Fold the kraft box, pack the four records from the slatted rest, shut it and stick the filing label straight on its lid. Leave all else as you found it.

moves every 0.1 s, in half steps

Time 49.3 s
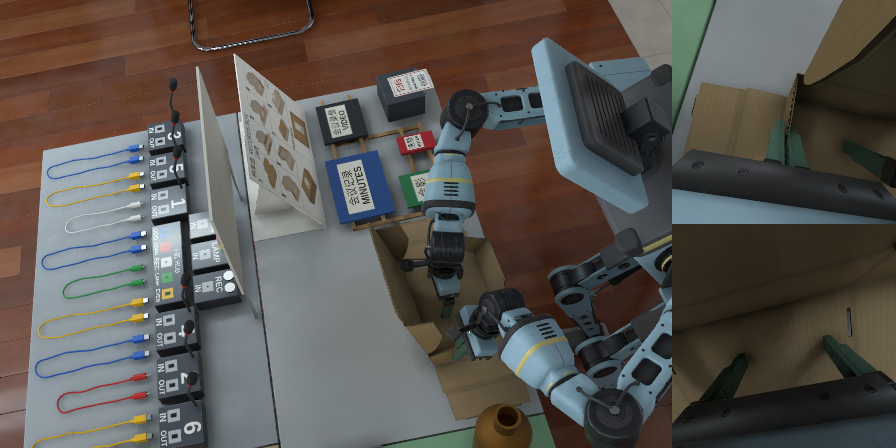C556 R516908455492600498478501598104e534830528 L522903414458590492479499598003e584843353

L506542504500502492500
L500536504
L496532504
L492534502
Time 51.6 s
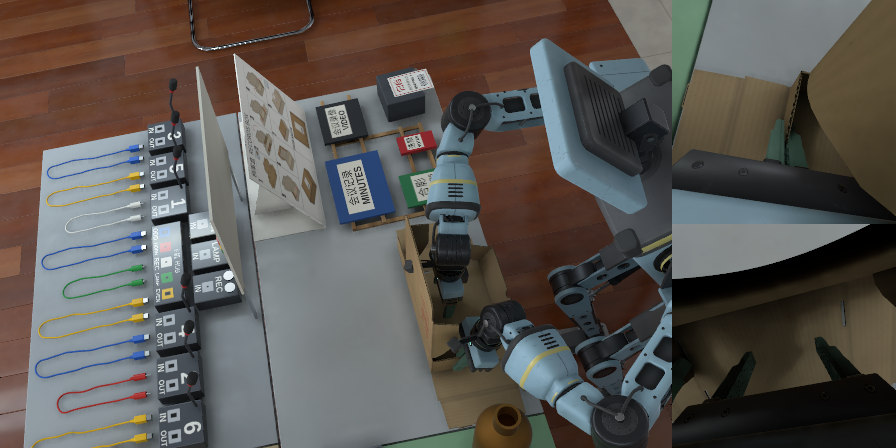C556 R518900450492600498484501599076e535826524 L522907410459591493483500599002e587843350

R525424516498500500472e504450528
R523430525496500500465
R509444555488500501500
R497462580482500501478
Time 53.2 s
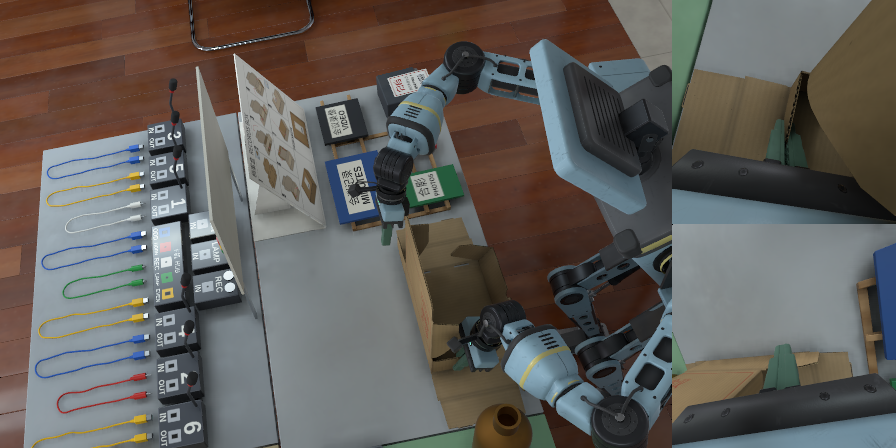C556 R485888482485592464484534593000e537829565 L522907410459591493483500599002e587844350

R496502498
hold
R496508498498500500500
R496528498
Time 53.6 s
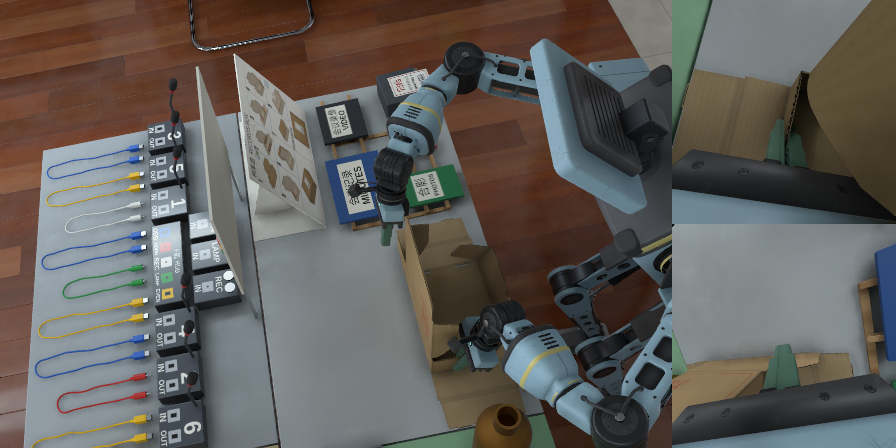C556 R485889482485592463484534593000e537829565 L522907410459591493483500599002e587844350

R494554500
R494570500500498500500
R498572502e496530496
R519546513
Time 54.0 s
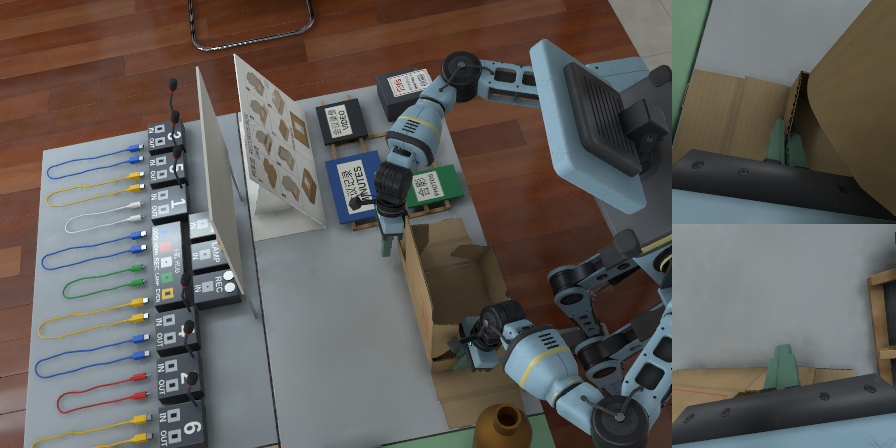C556 R485903483486592463483534592000e536835564 L522907410459591493483500599002e587844350

R547516523
R563502520496502504500
R572502506494504508500
R573504484499506516500
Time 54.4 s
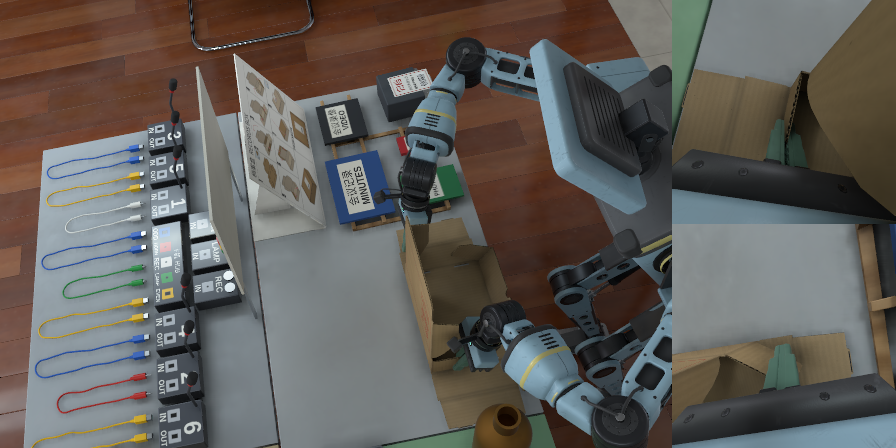C556 R500903486480590461483536592000e540835574 L522907410459591493483500599002e587844350

R568502464509508523500
R555504445520508529500e476470434
R538502430530508536500
R516500427538506538500
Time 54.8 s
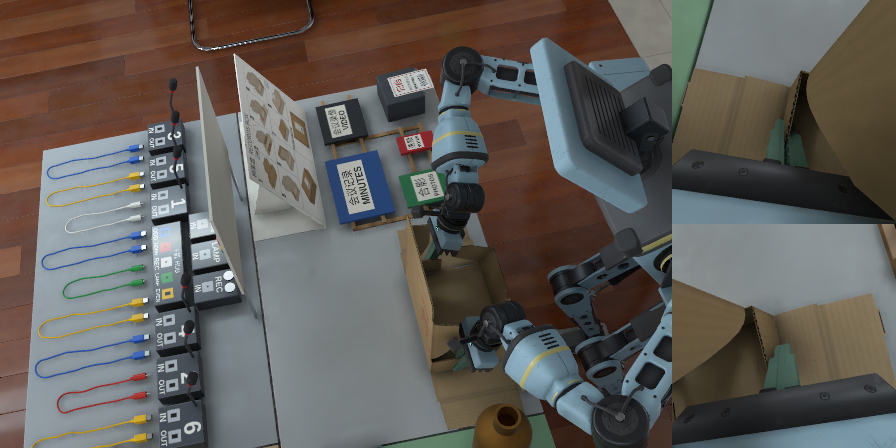C556 R511903474457588478482516597000e536829562 L521907409458591493482500598003e587844350

R500500426542502535500
R484502427540500530500
R469502442534500526500e504488372
R464500458525500518500e511494411
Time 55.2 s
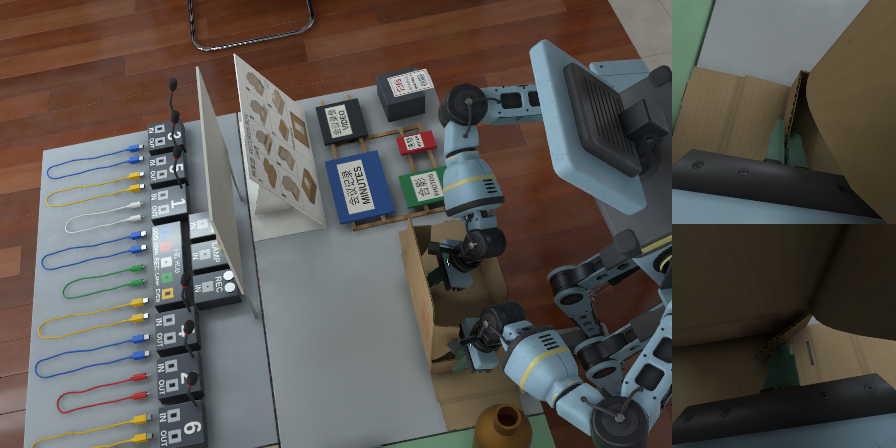C556 R507904460439579501482485597000e534827531 L521907409458591492482500598002e587844350

R466498472515500509500
R473500482
R483504491504498502500
R488502495
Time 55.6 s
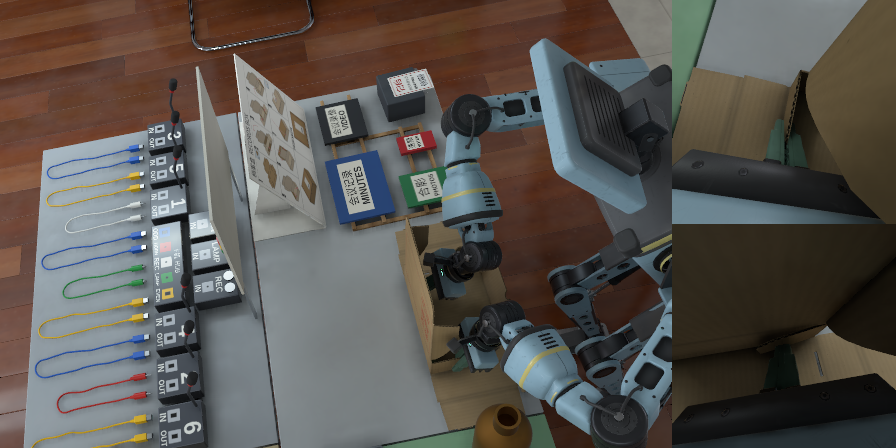C556 R503903457436577506482479596000e535827523 L521907409459591492481500598003e587844351

R492502496500500500500
hold
hold
R522478497
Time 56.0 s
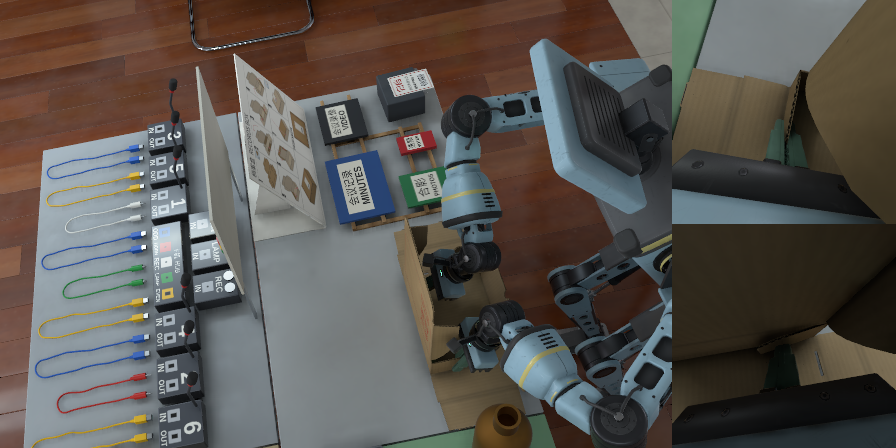C556 R503903457436577506483479596000e535828523 L521907409459591492481500598003e587844351

R548454501
R559442518498500492500e504450528
R558444542497502484500
R542460571494504472500
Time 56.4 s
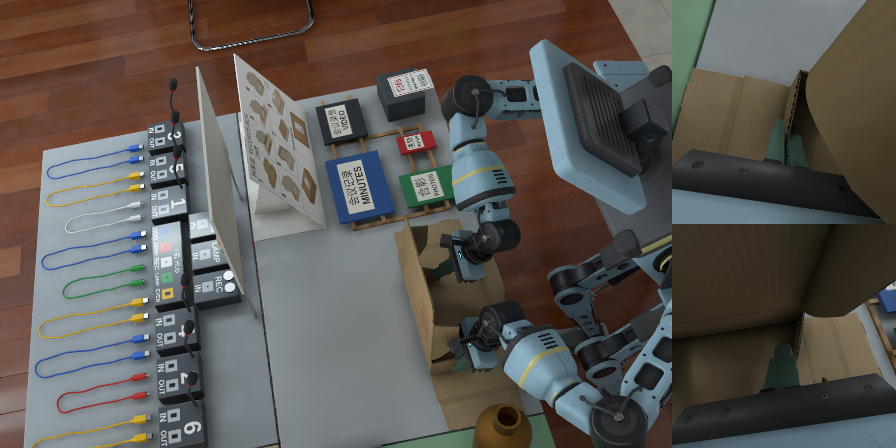C556 R516891463442582504481482597000e535819529 L521907409459591492481500598003e587844351

R522478594492504461500
R512486607490504459500e508496639
R512490607490504459500e518502633
R510494607492504459500e526512626
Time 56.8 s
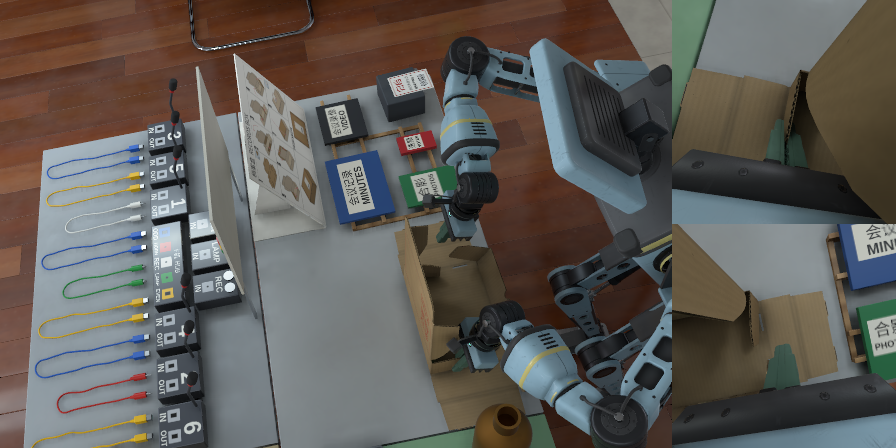C556 R519887485468595499481494598000e537817557 L521907409459591492481500598003e587844351

R506504607494504464500e533520618
R498524602495504478500e536528604
R490542594497502490500e535532584
R487544577e530530564
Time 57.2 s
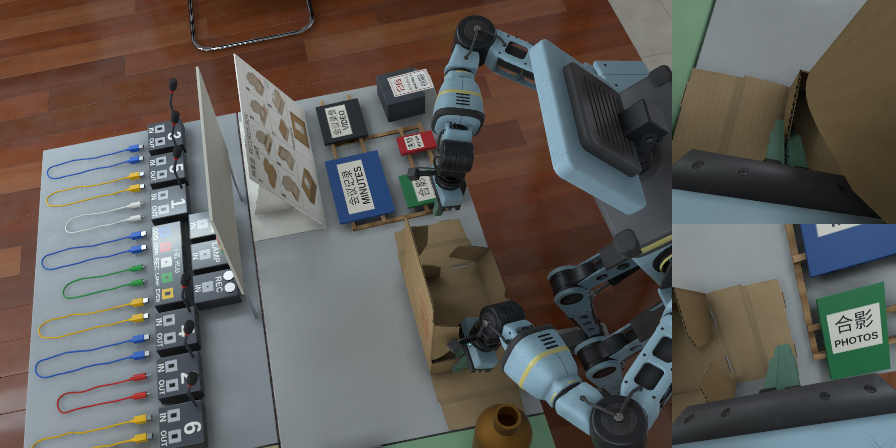C556 R518893507482598496482500598000e545823580 L521907409459591492481500598003e587844351

R489534555500500498500e523522545
R492518530e513512523
R495508510e504504506
Re500498500
